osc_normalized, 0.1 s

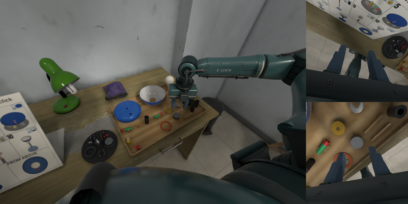R 413 -285 92, 0 0 -100, -38 -92 0, 46. L 382 360 301, 1 0 -100, 39 -92 1, 42. Base. Head -22 45. Camera 105 -30 503, 66 -26 -71, -37 -93 0

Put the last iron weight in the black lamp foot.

[0.003, -0.001, -0.071, 0.000, 0.000, 0.000, 0.17, 0.000, 0.000, 0.000, 0.000, 0.000, 0.000, 0.24, 0.000, 0.000, 0.000, 0.000, 0.000]
